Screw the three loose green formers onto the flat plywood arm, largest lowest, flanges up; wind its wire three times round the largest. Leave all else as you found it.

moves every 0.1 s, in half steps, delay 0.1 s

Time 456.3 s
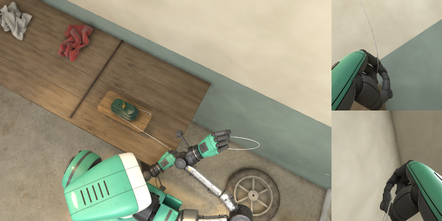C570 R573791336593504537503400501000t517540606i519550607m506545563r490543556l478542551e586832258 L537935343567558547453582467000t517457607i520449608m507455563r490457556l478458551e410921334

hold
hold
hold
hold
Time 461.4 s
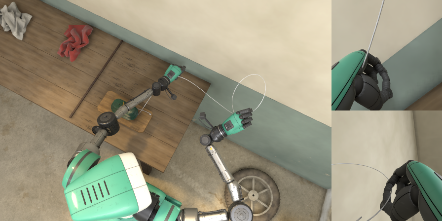C570 R601814366589515543514401507000t517540606i519550607m506545563r490543556l478542551e588841264 L540916463546573551451568446000t517457607i520449608m507455563r490457556l478458551e442882372

R480508504498498501500 L464502526500498500500
R463516509498498504500 L429504552498496501500e472482517
R455520513 L407504563e460478521
R458518513500498503500 L404502557498496501500e458488516
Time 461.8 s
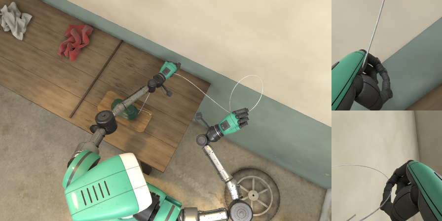C570 R595817367589517543515401507000t517540606i519550607m506545563r490543556l478542551e588841268 L528916472544574551451568445000t517457607i520449608m507455563r490457556l478458551e437879375

R465522509498498504500 L402506549e451504511
R473522502 L401504542499498498500
R476526500497500503500 L399506533500498500500
R479524497 L396508524500498500500
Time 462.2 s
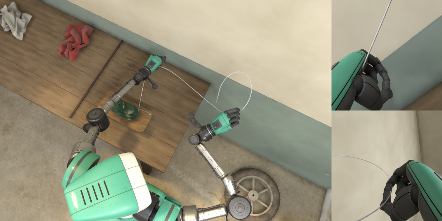C570 R589822368588519544517402509000t517540606i519550607m506545563r490543556l478542551e587841271 L507918481543574552452567443000t517457607i520449608m507455563r490457556l478458551e426881377

R480526496500500503500 L394512516498498501500
R482526492500500503500 L394518510497498503500
R482524492 L396524503493500504500
R484522490498500501500 L400528495491500505500
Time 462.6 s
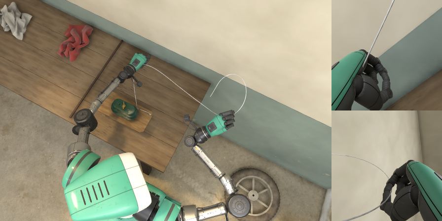C570 R585828367587521544519402509000t517540606i519550607m506545563r490543556l478542551e587843273 L484922484541576550452564441000t517457607i520449608m507455563r490457556l478458551e410883376

R485520492e498496504 L402532485491500508500
R486516491e500496500 L402534477489500509500
R489510494 L404534470488498508500
R490510495 L409534463490496506500
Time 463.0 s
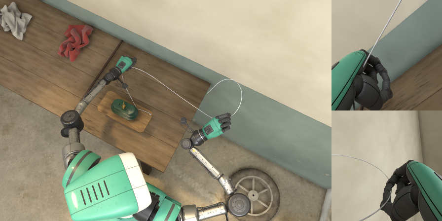C570 R582831365587521544519402510000t517540606i519550607m506545563r490543556l478542551e587843273 L463929479535582545449557436000t517457607i520449608m507455563r490457556l478458551e394880372

L412532454490496506500
L414526448490494506500
R504494499 L418522436494492505500
R506492498 L422516430497490503500
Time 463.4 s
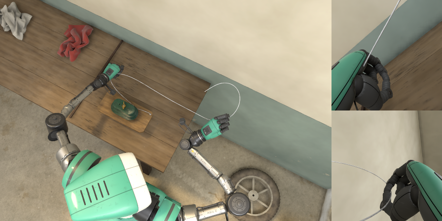C570 R582832365587521544519402510000t517540606i519550607m506545563r490543556l478542551e587843273 L444936468529586542450551430000t517457607i520449608m507455563r490457556l478458551e376874365

R509490495 L428510424498490501500
R509488495 L437502425500490500500
R509488495 L450498434502492499500
R506492495 L466498450503494497500
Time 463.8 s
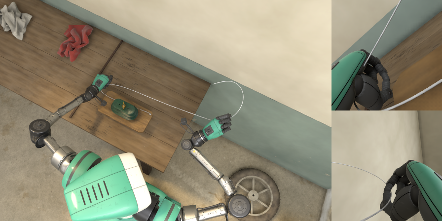C570 R583830364587521544519402510000t517540606i519550607m506545563r490543556l478542551e587843271 L430937452526586544455551426000t517457607i520449608m507455563r490457556l478458551e363867355

R505496496 L482498473
hold
hold
hold
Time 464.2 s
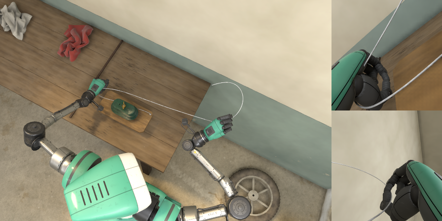C570 R584829364587521544519402510000t517540606i519550607m506545563r490543556l478542551e588843271 L428937449526586545457552426000t517457607i520449608m507455563r490457556l478458551e360864353

hold
hold
hold
L502500499
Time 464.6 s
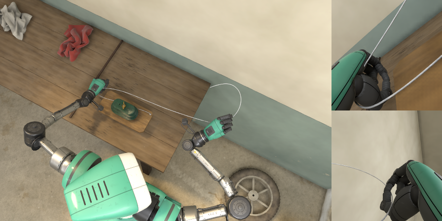C570 R584829364587521544519402510000t517540606i519550607m506545563r490543556l478542551e588843271 L428937449526586545457552426000t517457607i520449608m507455563r490457556l478458551e360865353

hold
hold
hold
hold
